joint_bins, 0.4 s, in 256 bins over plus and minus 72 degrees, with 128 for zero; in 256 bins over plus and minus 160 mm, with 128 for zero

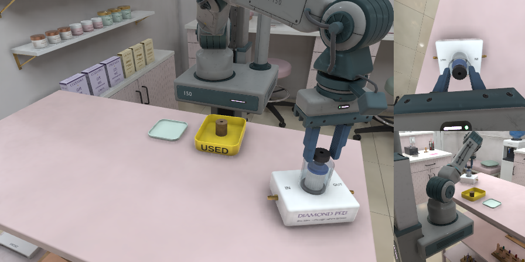R joints -16 57 50 57 -40 80 -153, 581 403 135, -1 0 -100, 50 -87 -1, 39. Torso joints 516. Base. Camera 1031 366 445, -76 -36 -54, -40 92 -4

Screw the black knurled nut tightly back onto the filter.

127 128 126 127 130 128 139 9 128 128 128 128
